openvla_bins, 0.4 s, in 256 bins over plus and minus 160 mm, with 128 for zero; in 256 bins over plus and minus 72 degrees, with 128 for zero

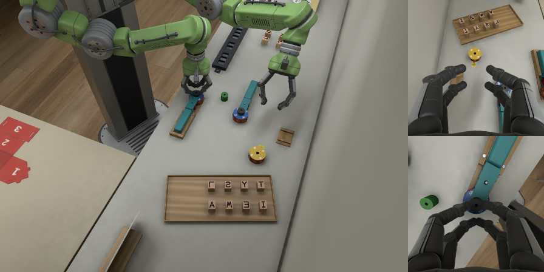R -28 -175 1118, -1 57 82, -100 4 -4, 19, tips 18 -16 146, 18 18 146, -18 5 145, -18 -4 145. L 215 -105 949, -24 92 32, -93 -31 21, 36, tips 18 26 147, 18 -26 146, -18 -26 147, -18 26 146. Base. Camera 874, 0 -56 -83

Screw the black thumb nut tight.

133 129 128 128 149 159 7 128 129 127 128 127 127 128 127 127 128 129 127 128 128 128 128 128 128 73 128 128 128 128 128 128 128 128 128 128 128 128 128 128 128
